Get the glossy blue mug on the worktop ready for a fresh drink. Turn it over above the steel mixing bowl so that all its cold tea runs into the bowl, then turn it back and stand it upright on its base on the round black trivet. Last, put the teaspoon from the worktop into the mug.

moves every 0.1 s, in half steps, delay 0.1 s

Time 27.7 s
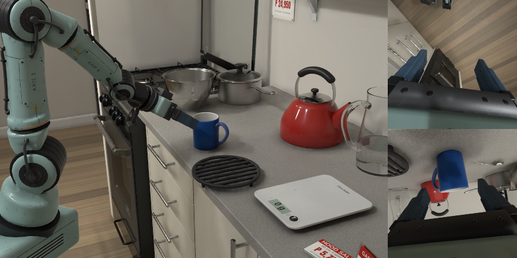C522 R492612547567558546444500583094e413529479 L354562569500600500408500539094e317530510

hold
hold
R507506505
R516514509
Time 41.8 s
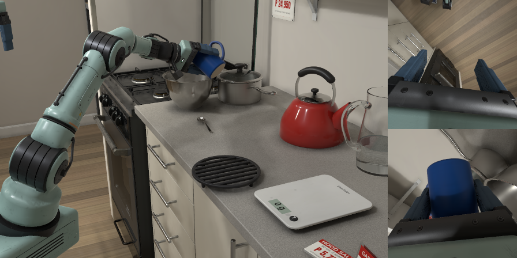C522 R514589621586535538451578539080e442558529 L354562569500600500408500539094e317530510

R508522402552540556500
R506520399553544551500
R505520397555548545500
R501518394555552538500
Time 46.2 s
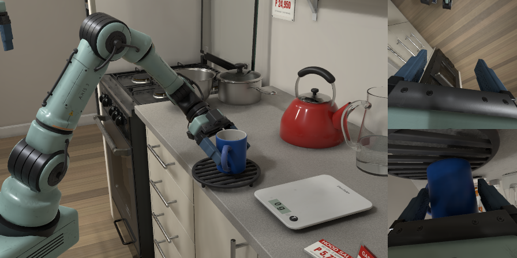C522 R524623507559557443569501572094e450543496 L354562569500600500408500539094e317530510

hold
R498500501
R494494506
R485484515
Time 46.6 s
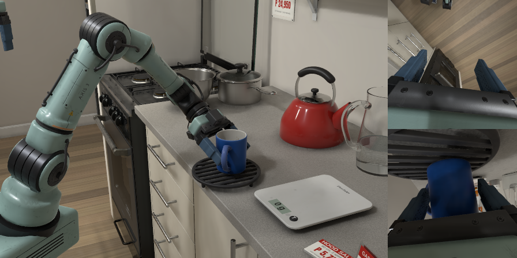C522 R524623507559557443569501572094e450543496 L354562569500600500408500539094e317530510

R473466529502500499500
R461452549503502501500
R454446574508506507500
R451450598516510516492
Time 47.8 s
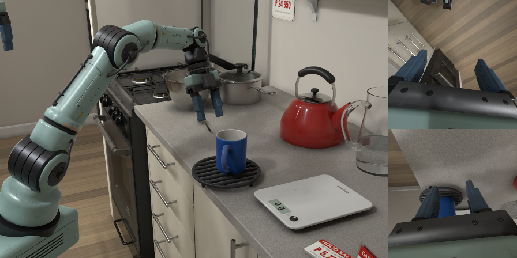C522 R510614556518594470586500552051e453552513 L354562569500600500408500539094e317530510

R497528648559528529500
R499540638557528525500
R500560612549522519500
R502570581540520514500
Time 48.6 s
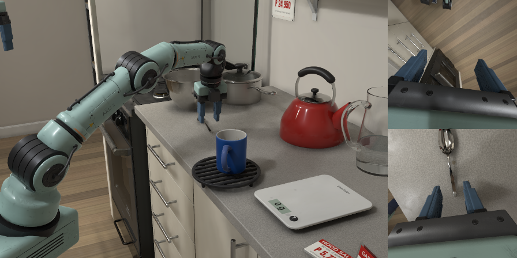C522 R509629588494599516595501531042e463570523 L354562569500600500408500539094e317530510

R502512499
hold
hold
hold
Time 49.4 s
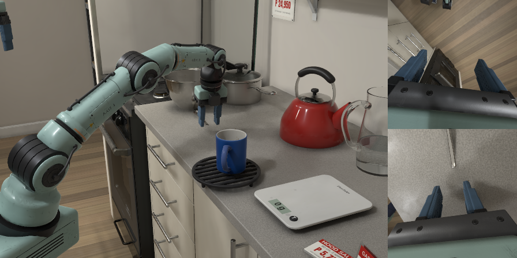C522 R509632589494598517595500531042e463570522 L354562569500600500408500539094e317530510

R490488560527502508500
R488492566524502507500
R490496560519502505500
R493504541
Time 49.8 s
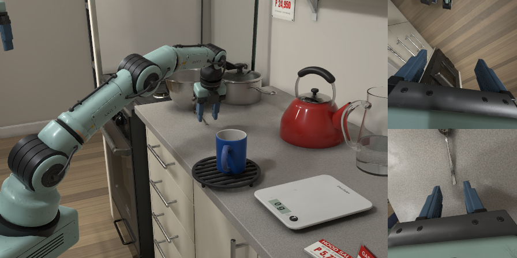C522 R508630598491595530595500530042e464572523 L354562569500600500408500539094e317530510

R496508523
hold
hold
hold
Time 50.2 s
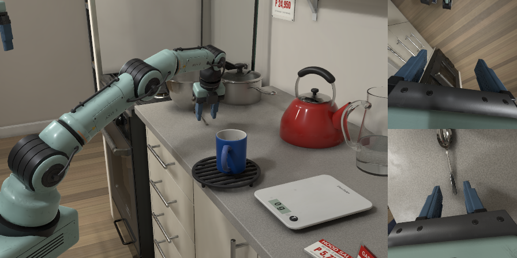C522 R507631602490594533596500529042e464576526 L354562569500600500408500539094e317530510

R500502500
R499504503
R498508505
R499510510
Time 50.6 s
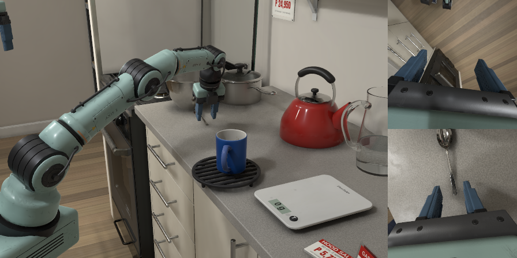C522 R507631602490594533596500529042e464576526 L354562569500600500408500539094e317530510

R499510510
R497512511
R498512508
R499510510500498500500
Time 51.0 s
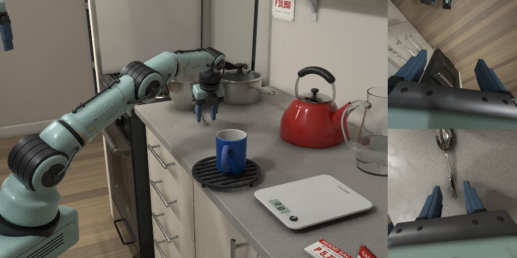C522 R507633604490594533596500529042e464578527 L354562569500600500408500539094e317530510

R498510508
R498512508
R497514504
R501514502
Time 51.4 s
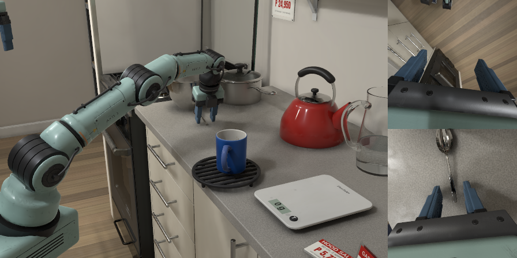C522 R506635605490594532595500530042e464580529 L354562569500600500408500539094e317530510

R500516500
R502516499
R500500500
hold
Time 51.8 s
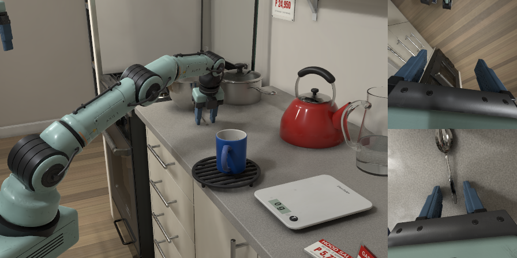C522 R506636605490594533595500530042e464580529 L354562569500600500408500539094e317530510

hold
hold
hold
hold
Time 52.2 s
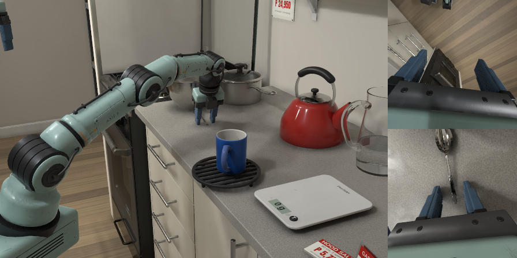C522 R506636605490594532595500530042e464581529 L354562569500600500408500539094e317530510

hold
R500498500500500500460
R500498500500500500460
R500498500500500500472
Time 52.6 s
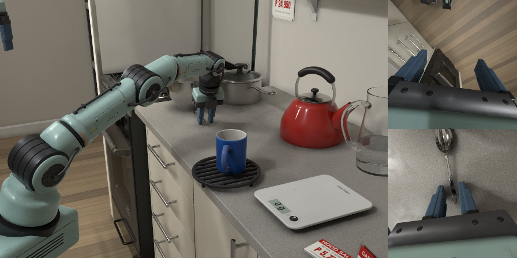C522 R506636605490594532595500530013e464581529 L354562569500600500408500539094e317530510

hold
R500500500
hold
hold
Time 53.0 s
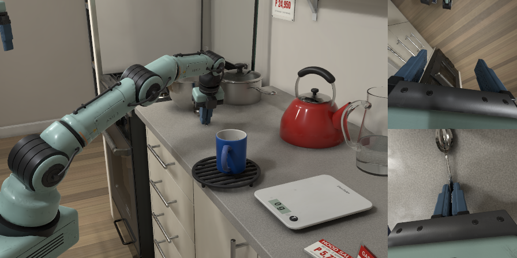C522 R506636605490594532595500530008e464581529 L354562569500600500408500539094e317530510

R497490499
R494476494
R487450484496500497500
R480428472491498496500
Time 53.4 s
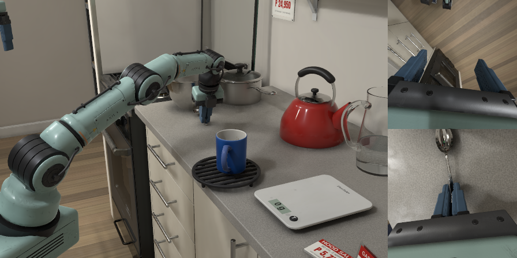C522 R506634605490594532595500530008e464580528 L354562569500600500408500539094e317530510

R475406454481496495500
R475396434473494492500
R480396410466492489500
R484404392464492488500
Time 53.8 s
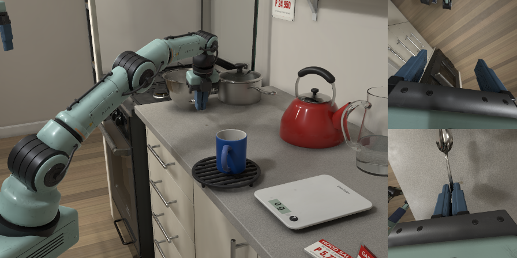C522 R502619597493597522595499532008e460571526 L354562569500600500408500539094e317530510

R490418375460492486500
R496428365457492485500
R504440358456490483500
R508446354456490483500
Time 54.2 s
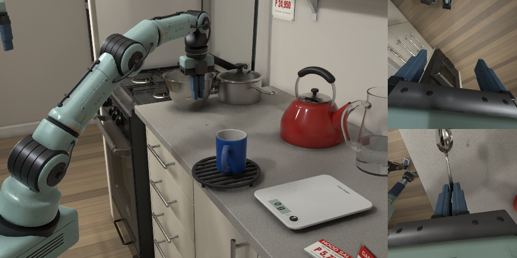C522 R501605577501600500593499537008e455559520 L354562569500600500408500539094e317530510

R516452352455490481500
R521454351455490481500
R529454354454490480500
R534452355454490480500
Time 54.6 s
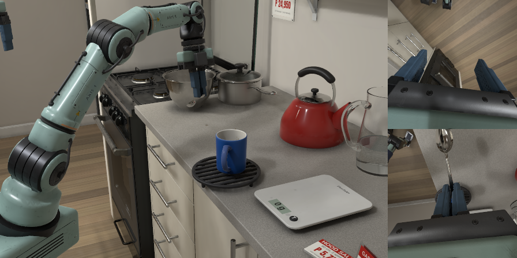C522 R503597553512596477591499542008e451548509 L354562569500600500408500539094e317530510

R543450359454490480500
R549448361456490479500
R556446366459490479500
R561446370462490480500
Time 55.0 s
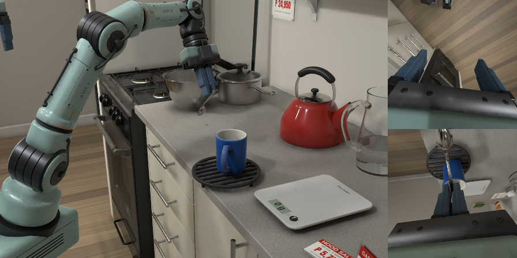C522 R510589530525585455588500548008e448543500 L354562569500600500408500539094e317530510

R566448376466492480500
R568452383469492481500
R561462400475494484500
R552474416480494488500
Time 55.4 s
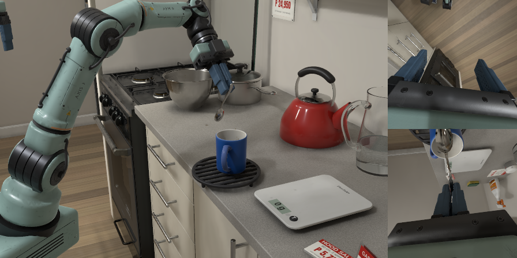C522 R521580509537572441585499552008e447540492 L354562569500600500408500539094e317530510

R539490442486496492500
R525500463490498494500
R515504482
R507504492
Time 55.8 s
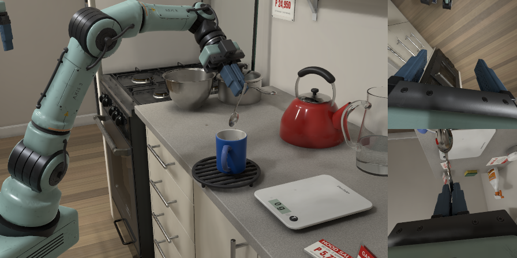C522 R527579500541565436584500554008e447539488 L354562569500600500408500539094e317530510

hold
hold
hold
R498508501
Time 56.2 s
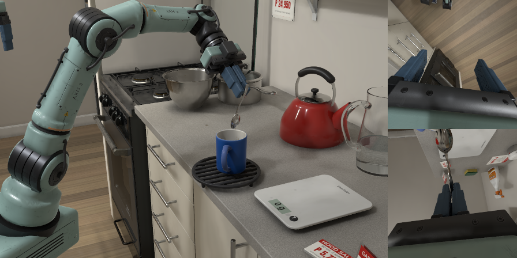C522 R528579499541564436584500554008e447539488 L354562569500600500408500539094e317530510

R496520502
R496542505
R494562506
R493578508
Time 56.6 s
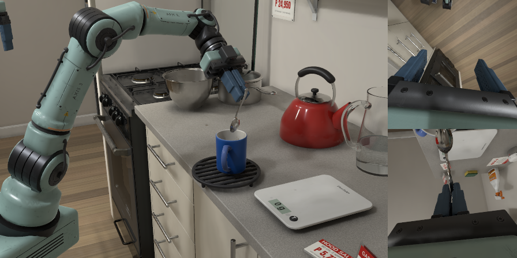C522 R527583500541564436584500554008e447539488 L354562569500600500408500539094e317530510

R492584511
R492580514
R492572511
R493558508
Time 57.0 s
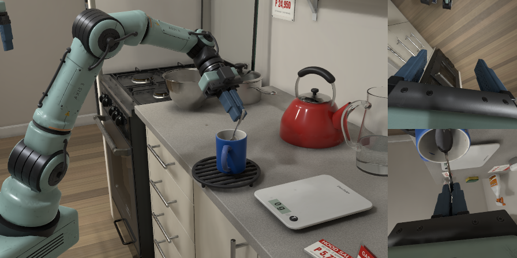C522 R526596501541564435584500554008e448540490 L354562569500600500408500539094e317530510

R495546507
R497530506
R497518504
hold
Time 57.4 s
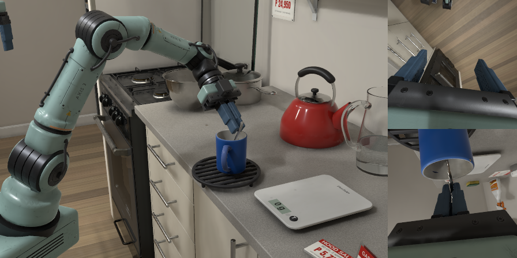C522 R525604502541564435584500554008e449541492 L354562569500600500408500539094e317530510

R500504500
hold
hold
R500500500500500500520
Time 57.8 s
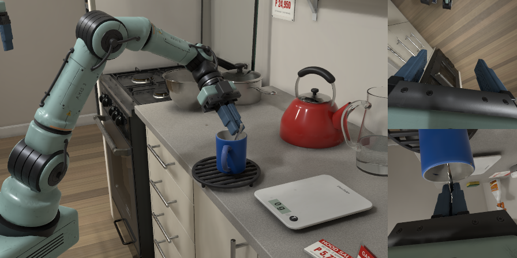C522 R525604502541564436584500554008e449541493 L354562569500600500408500539094e317530510

hold
hold
hold
R499496503
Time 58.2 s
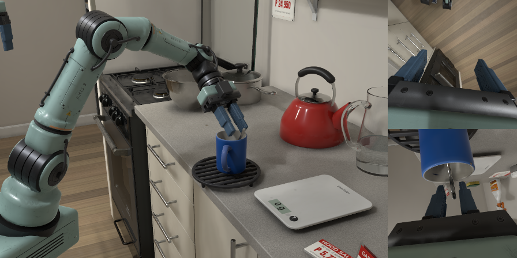C522 R525604502541564436584500554028e449541493 L354562569500600500408500539094e317530510

R495488507
R491472516
R483454528
R478432535500500500512
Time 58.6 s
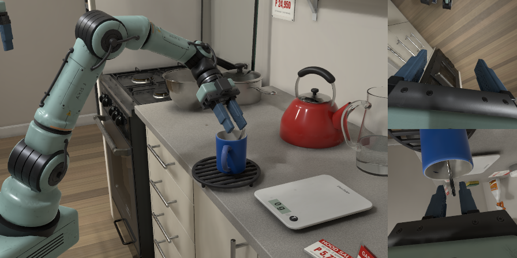C522 R524601505541564436584500554028e449541492 L354562569500600500408500539094e317530510

R474412540
R474400540500500500533
R476394536
R481400529498500501520
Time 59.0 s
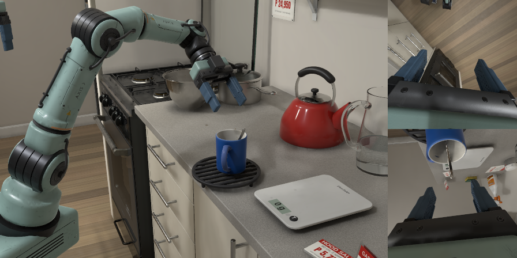C522 R520588510541565436584500554072e447540492 L354562569500600500408500539094e317530510

R485414522
R490434515498500501504
R494452510
R497470506
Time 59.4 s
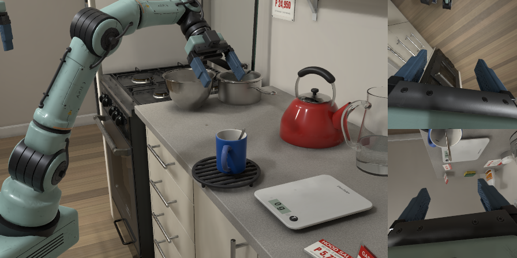C522 R518574514541565436584500554094e446540494 L354562569500600500408500539094e317530510

hold
hold
hold
hold
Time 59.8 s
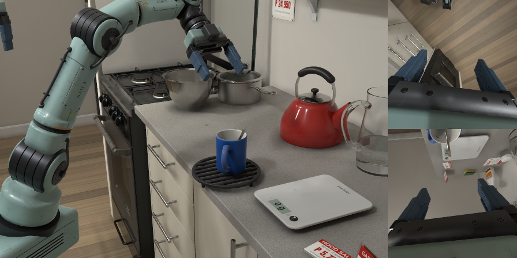C522 R518571515541565436584500554094e446540495 L354562569500600500408500539094e317530510

hold
hold
hold
hold
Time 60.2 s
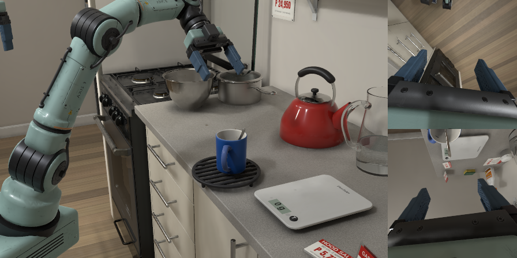C522 R518571515541564436584500554094e446540495 L354562569500600500408500539094e317530510

hold
hold
hold
hold
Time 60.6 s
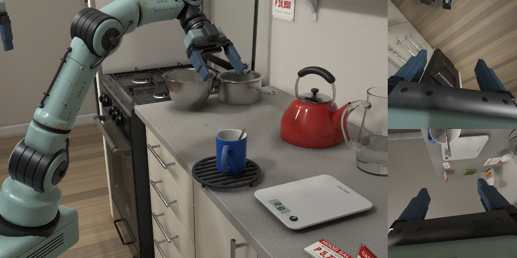C522 R518571515541564436584500554094e446540495 L354562569500600500408500539094e317530510

hold
hold
hold
hold
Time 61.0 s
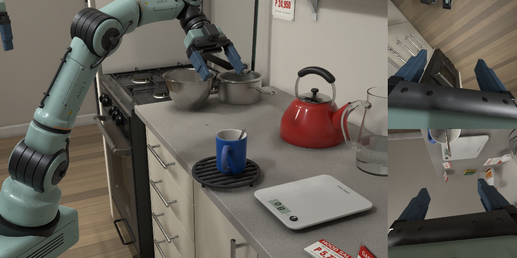C522 R518571515541564436584500554094e446540495 L354562569500600500408500539094e317530510

done
